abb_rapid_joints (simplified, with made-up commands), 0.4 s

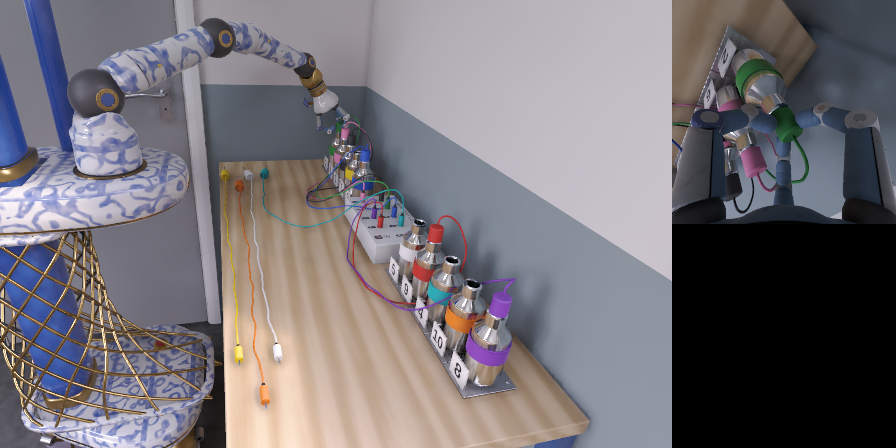R joints -35 65 -5 46 -17 41 38, 725 360 153, 54 5 -84, 84 10 54, 23, tips 0 -17 126, 19 12 131, -18 9 132. Torso joints 557. Base. Camera 319 -1066 559, 25 85 -47, 97 -25 6
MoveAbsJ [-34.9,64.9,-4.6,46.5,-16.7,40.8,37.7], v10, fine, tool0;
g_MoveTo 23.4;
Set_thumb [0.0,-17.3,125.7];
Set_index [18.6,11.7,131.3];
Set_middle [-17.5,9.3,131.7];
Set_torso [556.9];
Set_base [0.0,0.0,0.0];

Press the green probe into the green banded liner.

MoveAbsJ [-34.7,65.7,-4.6,45.4,-16.7,40.8,37.7], v20, fine, tool0;
g_MoveTo 27.2;
Set_thumb [0.0,-19.8,125.3];
Set_index [20.0,13.8,131.4];
Set_middle [-18.4,10.6,131.9];
Set_base [-0.1,-0.2,0.0];
